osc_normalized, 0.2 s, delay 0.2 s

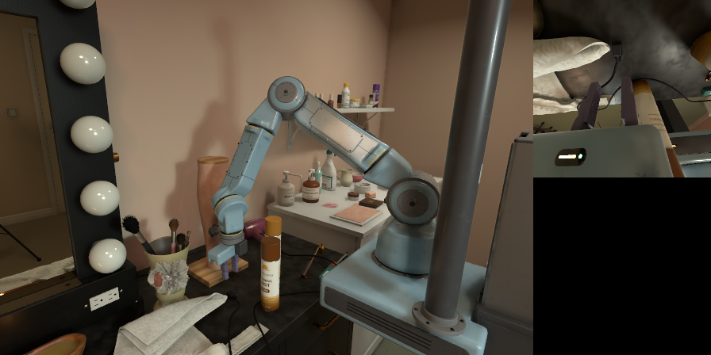R 439 256 101, 0 -6 -100, 14 -99 6, 31. Base. Camera -148 768 555, 65 -72 -24, -74 -67 1

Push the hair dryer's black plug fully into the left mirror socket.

[0.066, -0.011, -0.118, -0.018, 0.112, 0.029, 0.15, 0.000, 0.000, 0.000]
